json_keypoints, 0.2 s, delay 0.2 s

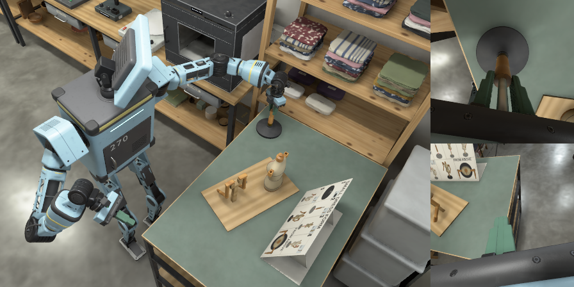R 424 -261 304, 74 34 -58, 41 -91 0, 0. L 389 694 149, 0 0 -100, 94 -34 0, 26. Base. Camera 1035 -537 1534, -40 48 -78, 74 67 3
{"right": {"points": [335.3, -301.3, 374.0, 420.2, -251.8, 304.3, 428.4, -270.1, 304.3]}, "left": {"points": [389.7, 694.3, 268.8, 411.0, 686.1, 148.7, 367.8, 701.6, 148.8]}, "base": [0.0, 0.0, 0.000]}

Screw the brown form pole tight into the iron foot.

{"right": {"points": [336.1, -300.6, 373.8, 420.8, -251.1, 304.0, 429.1, -269.5, 304.0]}, "left": {"points": [391.1, 695.3, 268.7, 394.6, 686.4, 148.6, 388.1, 705.3, 148.7]}, "base": [0.1, 0.2, 0.000]}
